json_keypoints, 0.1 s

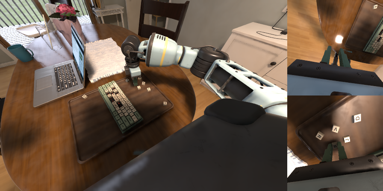R 595 -189 26, 0 0 -100, -98 19 0, 18. L 406 263 259, -1 0 -100, 11 -99 0, 25. Base. Camera 212 -36 428, 53 -29 -79, -48 -88 0
{"right": {"points": [595.5, -188.3, 145.6, 613.7, -192.5, 25.6, 576.7, -185.2, 25.6]}, "left": {"points": [407.2, 263.3, 379.3, 408.3, 240.4, 259.3, 403.0, 285.5, 259.3]}, "base": [0.0, 0.0, 0.000]}

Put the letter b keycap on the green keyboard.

{"right": {"points": [595.6, -188.0, 145.6, 610.4, -191.5, 25.6, 580.2, -185.6, 25.6]}, "left": {"points": [407.4, 263.1, 379.4, 408.5, 240.3, 259.5, 403.3, 285.4, 259.4]}}
